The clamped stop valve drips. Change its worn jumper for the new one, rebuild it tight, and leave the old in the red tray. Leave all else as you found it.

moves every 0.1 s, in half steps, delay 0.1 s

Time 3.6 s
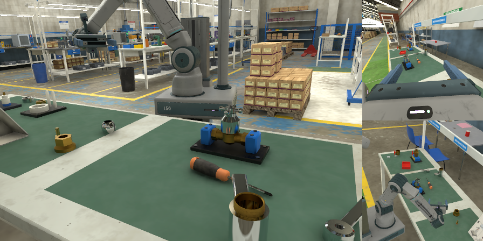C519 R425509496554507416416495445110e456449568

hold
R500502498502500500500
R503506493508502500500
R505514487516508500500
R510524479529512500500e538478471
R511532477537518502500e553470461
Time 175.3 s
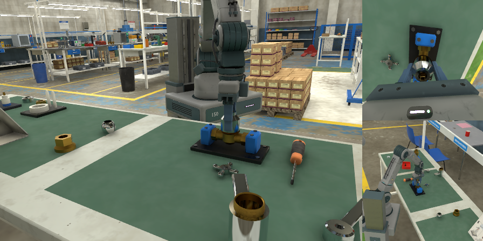C519 R530565421500600500550500586050e527450488

R500500498500616500500
R500500498500616500500
R500500498500618500500
R500500498500618500500
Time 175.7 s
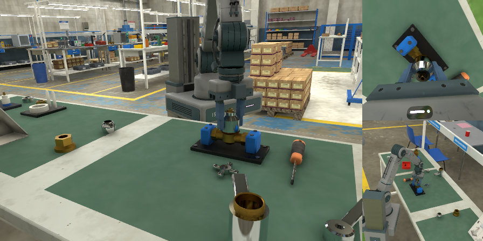C519 R530565421500600500598500521050e533451489

R500500498500618500500
R500500498500618500500
R500500498500618500500
R500500498500616500500
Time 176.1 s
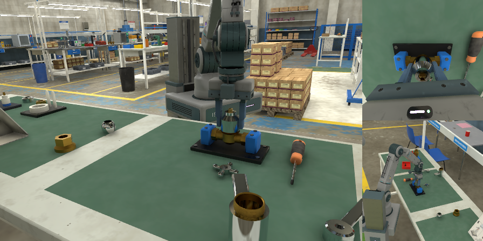C519 R530565421500600500581500441050e540451488

R498500499500616500500e524506498
R498500499500618500500
R498500499500618500500
R498500499500618500500
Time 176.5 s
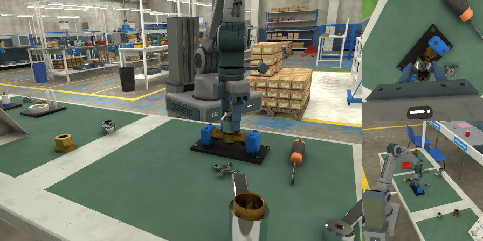C519 R530565421500600500510500401050e546452488

R498500499500618500500
R498500500500618500500
R498500500500616500500
R498500500500616500500
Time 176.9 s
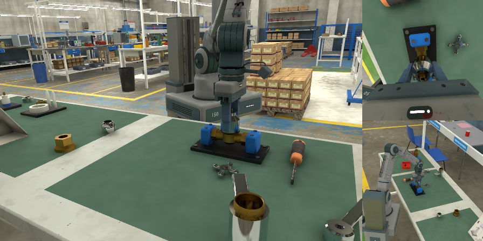C519 R530565421500600500441500419050e551454488

R498500500500616500500
R498500500500618500500
R498500500500618500500
R496500501500610502500e566536493
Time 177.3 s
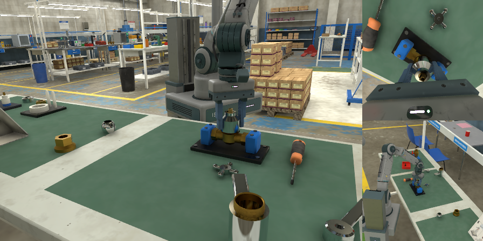C519 R530565420500600500401500490050e560458487

R498500500500570502500e556534493
R498500500500528500500
hold
hold
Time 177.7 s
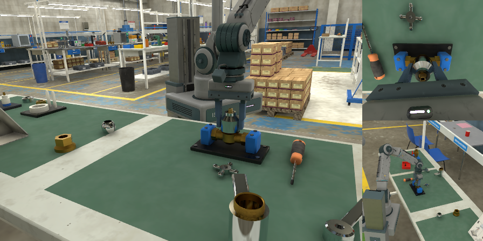C519 R530565420500600500409500542050e569463486

R498500500500498502510
R498500500500498502509
R500498502500500500500
hold
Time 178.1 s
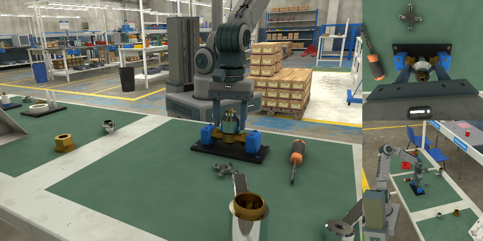C519 R530565420499600500409500541059e569463487

R500500500500492500500
R500502500500454500500
R500500500500414500500
R500498500500392500500
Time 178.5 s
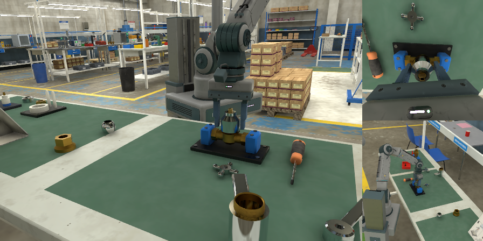C519 R530565421500600500402500522059e566461487

R500498500500388500500
R500500500500388500500
R500500500500388500500
R500500500502388500500
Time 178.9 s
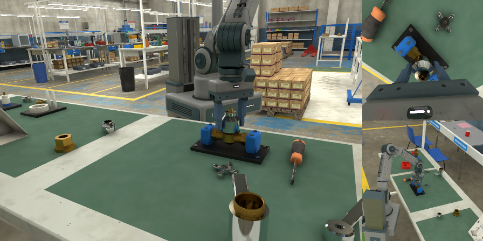C519 R530565421499600500411499454059e559457488

R500500500502388500500
R500500500500388500500
R500500500500388498500
R500500500500388500500
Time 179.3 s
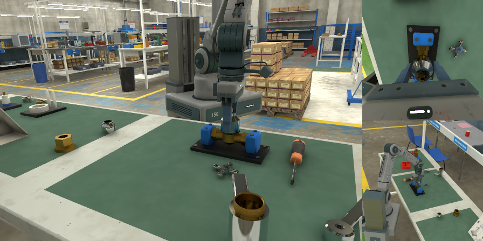C519 R530565421499600500482500402059e549453488

R500500500500388500500
R500500500500388500500
R500498500502388500500
R500500500502388500500
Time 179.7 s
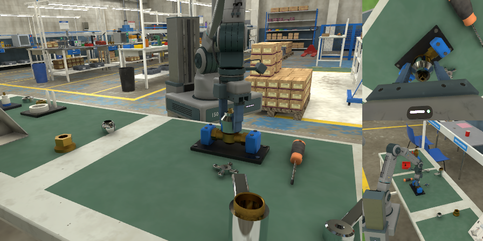C519 R530565421500600500558500418059e542452488

R500500500500388500500
R500500500500388500500
R500500500500388500500
R500500500500388500500
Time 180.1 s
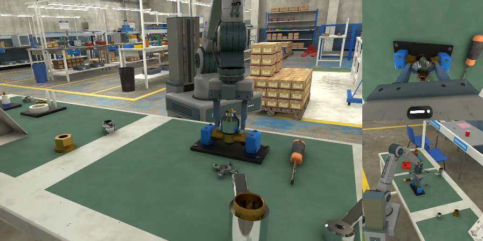C519 R530565421500600500597500475059e538451488

R500500500500388500500
R500500500500388500500
R500500500500388500500
R500500500500388500500
